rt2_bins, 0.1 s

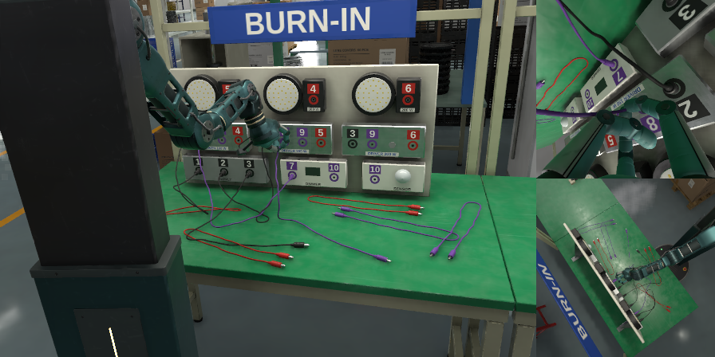R 610 -268 181, 63 -39 -67, 75 8 66, 12, tips 0 30 106, 6 3 145, -6 3 145. Base. Camera -819 -361 676, 92 9 -39, 7 -100 -7

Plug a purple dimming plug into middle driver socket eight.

0 124 129 128 128 128 128 218 128 128 128 128 128 128 128 128 128 128 128 128
